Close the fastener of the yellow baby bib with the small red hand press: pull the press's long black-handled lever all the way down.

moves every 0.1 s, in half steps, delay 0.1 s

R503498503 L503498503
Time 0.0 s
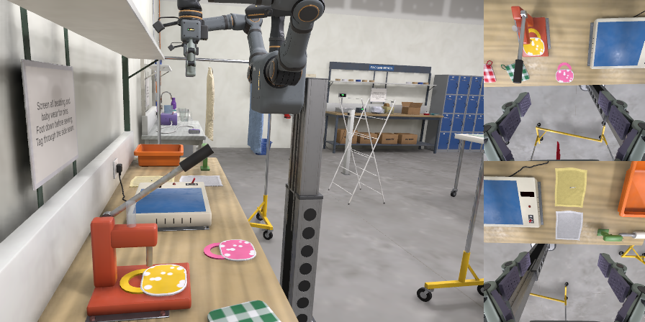C512 R433491695500600500482500598106e510424720 L465496501500600500482500598106e545441515

L504498498
L505498488499500501500
L506500466498502506500
L511502440495502509500
L515510414495502512500
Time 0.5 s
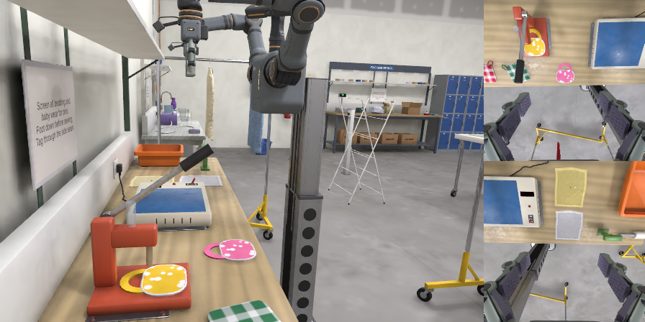C512 R433491695500600500482500598106e510424720 L465496499500600499482501598106e546442514

L522520391494500513500
L527538377492500512500
L529556371494498510500
L529578376
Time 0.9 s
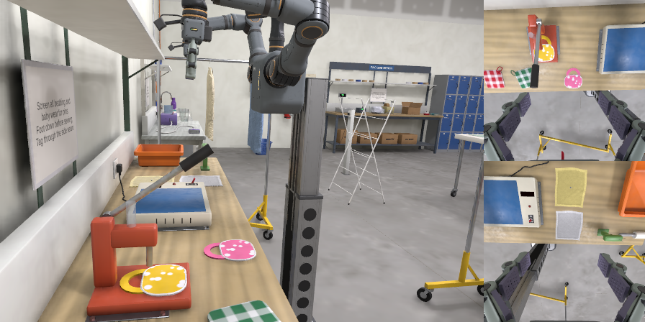C512 R433491695500600500482500598106e510424720 L467498483493600497482502598106e549456506

R501500501 L527596388499496501500
L523610408500496497500e476638476
L518618431501496493500e465636485
L511616454502498491500
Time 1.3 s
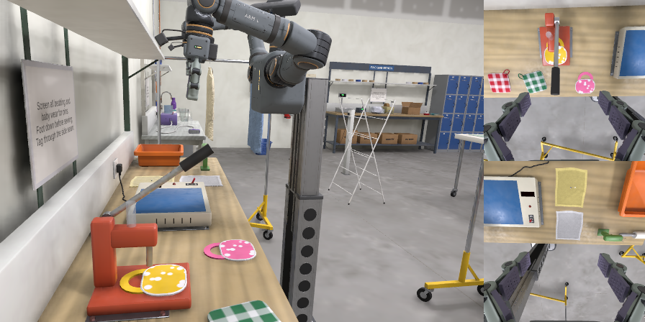C512 R433491694500600500482500598106e510424720 L471512464490599497481501598106e548477500

L504608474504498490500
L502590489504500490500
L500566500504500493500
L502540504502500494500
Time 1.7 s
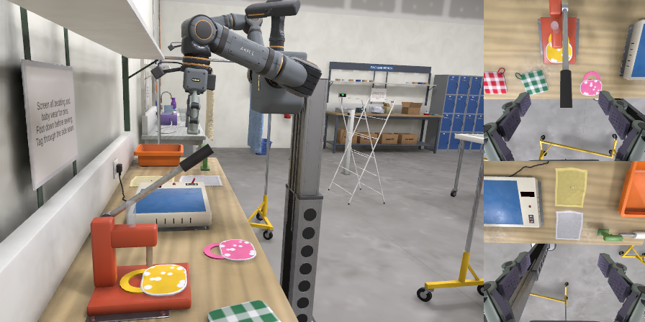C512 R433491694500600500482500598106e510424720 L472531457495600500480499598106e541497500

hold
hold
hold
L503498503
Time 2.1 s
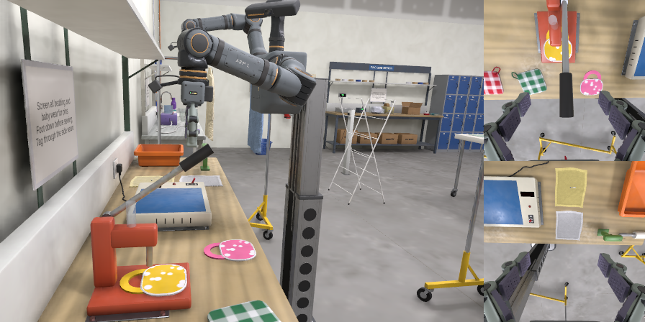C512 R433491694500600500482500598106e510424720 L472535457497600501480499598106e540500500

hold
L502500504500500500460
L502526507500500500460
L501558508497502500460
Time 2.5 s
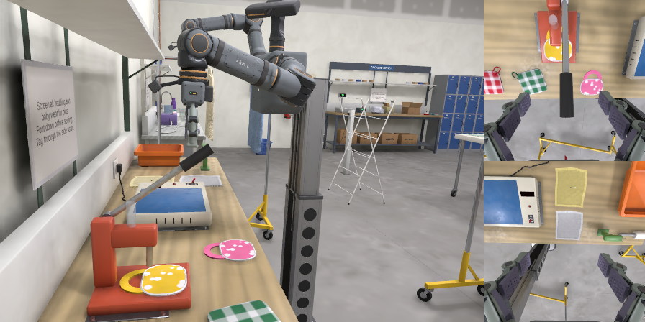C512 R433491694500600500482500598106e510424720 L472535457497600501480499598105e539500500

L501594508497502500462
L501612508499502501460
L500612506500500500460
L502602504500500500465
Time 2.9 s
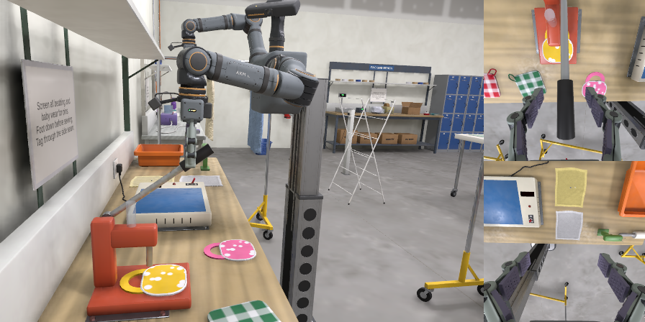C512 R433491694500600500482500598106e510424720 L471550458497600500481500598056e542503501

L513586506501500499500
L529578510501500496500
L549580514501498496500
L563592516504498496500
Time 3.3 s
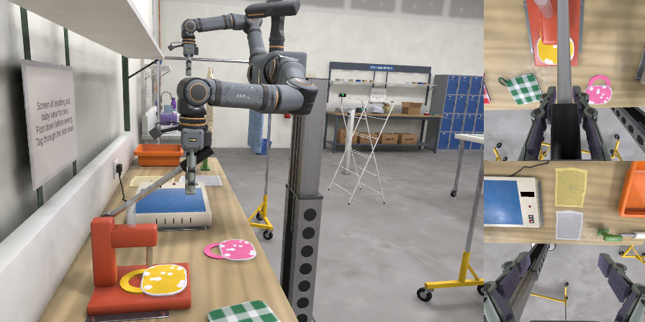C512 R432491694500600500482500598106e510424720 L473565459498600501481499598028e544506502

L565608517
L559620515504500501500
L545626513502500507500
L533632511502500513500
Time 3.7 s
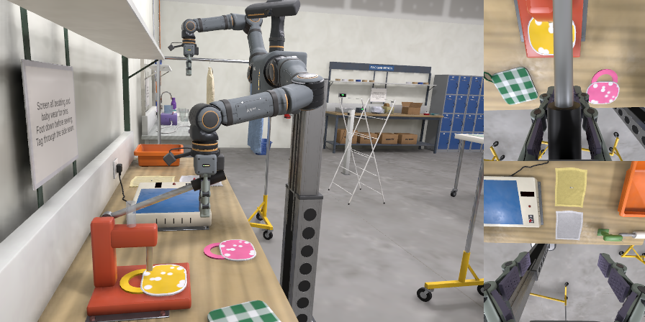C512 R433491694500600500482500598106e510424720 L481579461500600502480498598028e548503501

L517624507501500517500
L506612505500502518500
L499592501498502517500
L494576500498500517500
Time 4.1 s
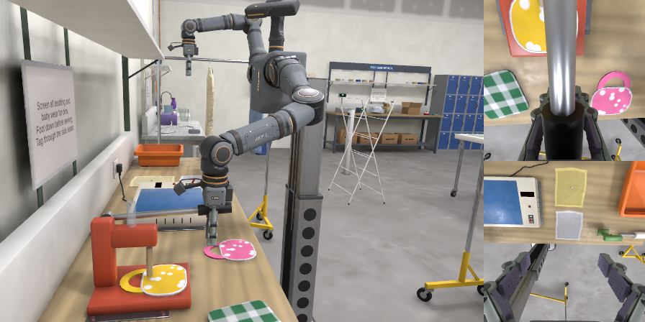C512 R432491695500600500482500598106e510424720 L485600462494600504482495598028e549518507

L493564499498500517500
L490556499498500517500
L493542499
hold
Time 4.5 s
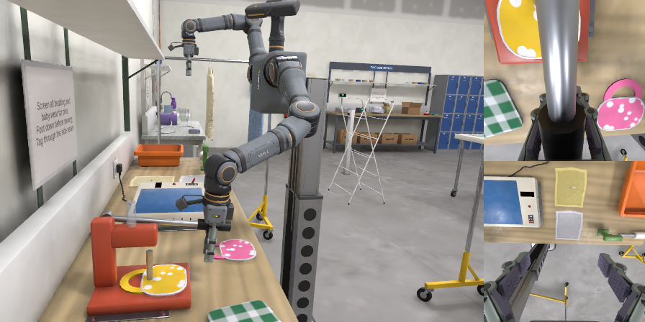C512 R433491695500600500482500598106e510424720 L483610462487599504483494598028e548524510

hold
hold
hold
L511484502501498496500
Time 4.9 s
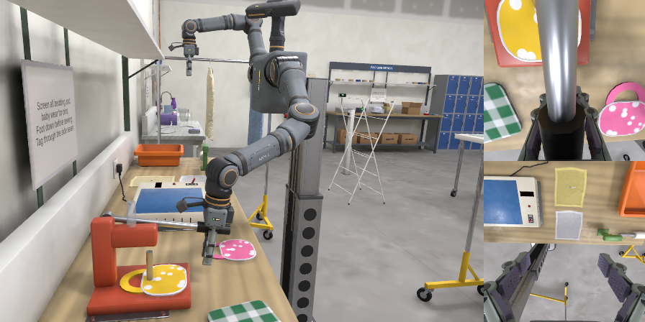C512 R433491695500600500482500598106e509424720 L483610462485599503483495598028e547525510

L520446502502498489500
L520408502502498483500
L513378501500498482540
L501366499502500483540
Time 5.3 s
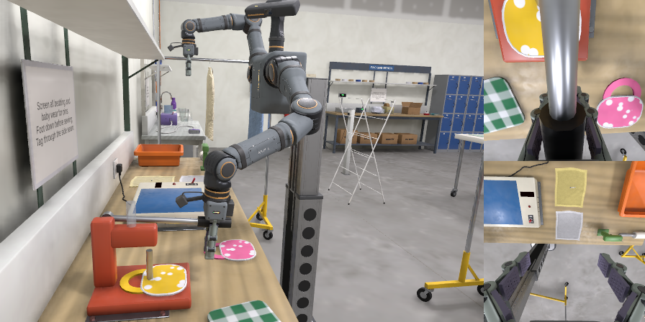C512 R432491694500600500482500598106e510424720 L484604462491600503481496598028e550519507

L487362497502500486540
L468366493501500493540
L454370491500500497540
L443378489499500501540
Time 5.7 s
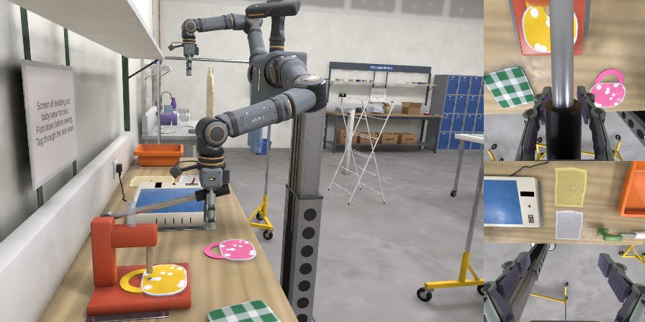C512 R433491695500600500482500598106e510424720 L482580461500600501480499598056e548502501

L438388488499500504540
L447398490498500506529
L466400494
L486388498
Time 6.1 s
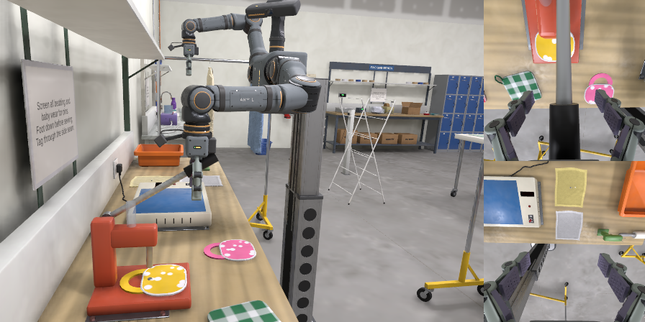C512 R432491694500600500482500598106e510424720 L473563458498600500480499598106e543506502

L500370500
L510360498499500504500
L514360491498500506500
L517376481498500506500
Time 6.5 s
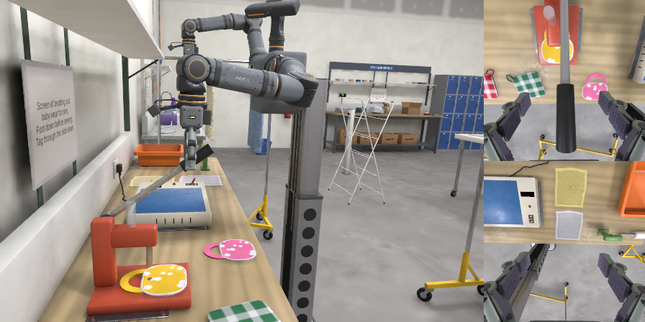C512 R433491694500600500482500598106e510424720 L472543458496600499480500598106e542498500

L517398475498500506500
L513436479
hold
hold
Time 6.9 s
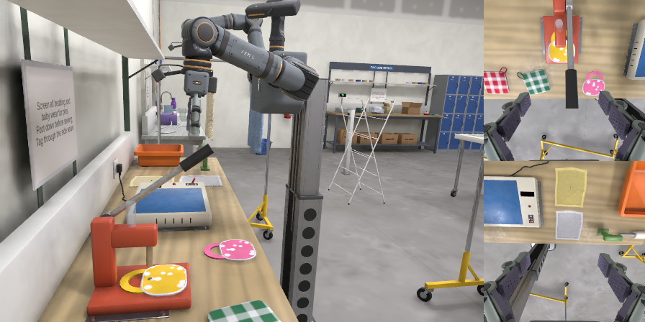C512 R433491694500600500482500598106e510424720 L474528454493600498480500598106e540496500

hold
hold
L503496505
hold
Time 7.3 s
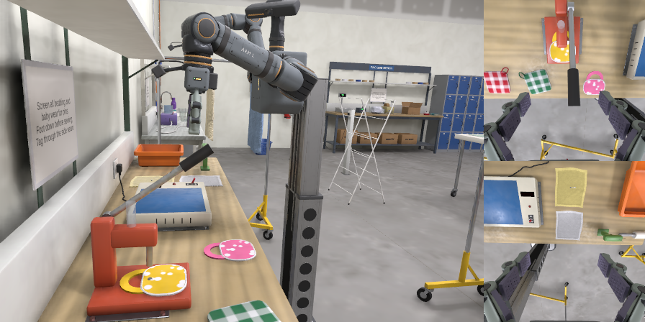C512 R433491694500600500482500598106e510424720 L474527453493600498480500598106e540496500

hold
hold
hold
hold
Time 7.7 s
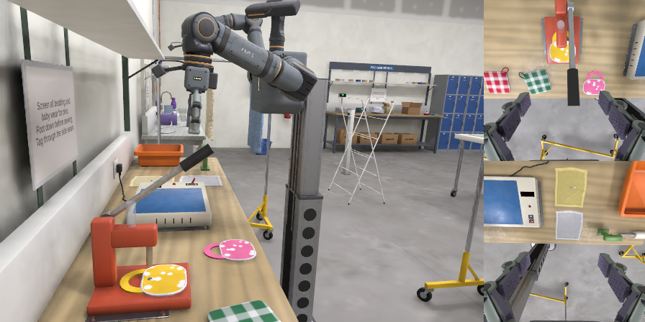C512 R433491694500600500482500598106e510424720 L474527453494600498480500598106e540497500

hold
hold
hold
hold
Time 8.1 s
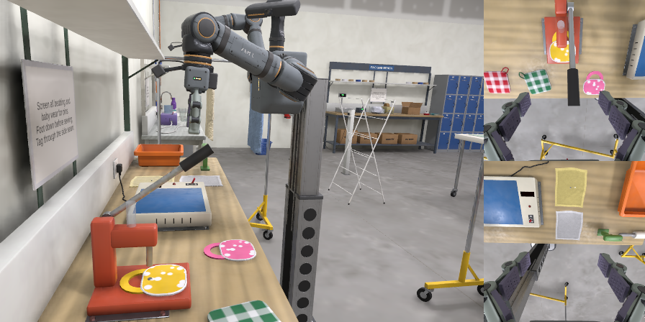C512 R433491694500600500482500598106e510424720 L474527453493600498480500598106e540497500

hold
hold
hold
hold
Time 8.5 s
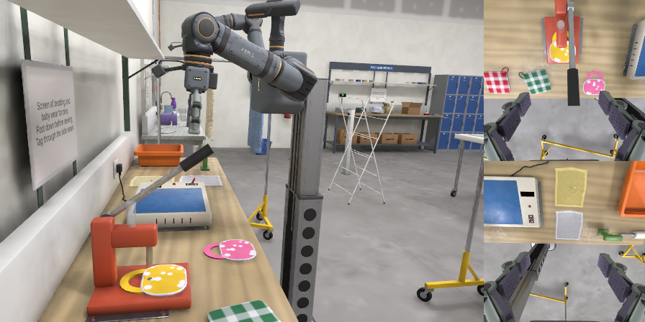C512 R433491694500600500482500598106e510424720 L474527453494600498480500598106e540497500

done
